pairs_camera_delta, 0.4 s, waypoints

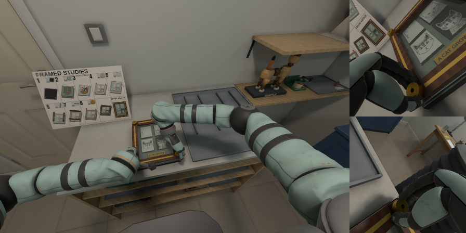R 12 162 589, -1 69 72, 55 61 -58, 21, tips 13 22 105, 20 55 105, 6 56 106. L -163 190 559, -2 70 72, 31 69 -66, 19, tips 13 -22 104, 20 -53 106, 6 -54 105. Base. Head -12 42. Camera 592, 1 -69 -72

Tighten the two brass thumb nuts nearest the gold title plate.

R: position x=+1 y=+0 z=+1 rotation rx=-0.5 ry=+26.1 rz=+26.9 grip=-18 thumb thumb_x=+1 thumb_y=+14 thumb_z=-3 index index_x=-1 index_y=-5 index_z=-1 middle middle_x=-1 middle_y=-8 middle_z=-2 | L: position x=+0 y=+1 z=+0 rotation rx=-0.6 ry=+26.1 rz=+27.1 grip=-17 thumb thumb_x=+1 thumb_y=-22 thumb_z=-6 index index_x=-2 index_y=+9 index_z=-3 middle middle_x=-1 middle_y=+8 middle_z=-3 | base forward=+0 left=+0 turn_left=+0.0
